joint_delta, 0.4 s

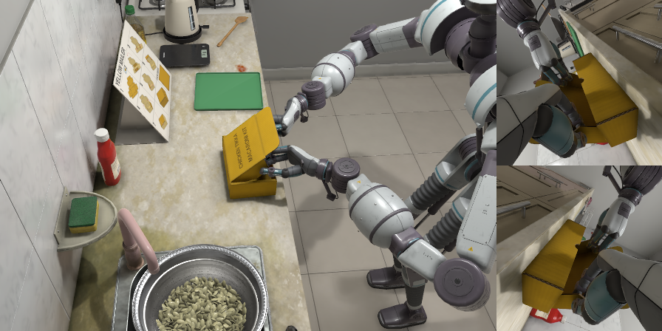R joints 41 53 -48 122 -22 -18 -8, 694 -124 1013, 99 -1 -12, 2 100 9, 0, tips 23 47 152, 30 65 153, 5 67 153. L joints 55 50 -67 125 -33 -38 4, 683 74 1015, 98 14 -11, -15 99 -9, 0, tips 23 -48 152, 29 -68 153, 5 -68 153. Torso joints 515. Base. Camera 842 1146 2112, -7 -70 -71, -100 9 1

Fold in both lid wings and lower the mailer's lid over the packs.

R501500499500500499499500t501513496i499492497m500499500 L498503502501499502502503t500502499i500498500m500497500 B500500500
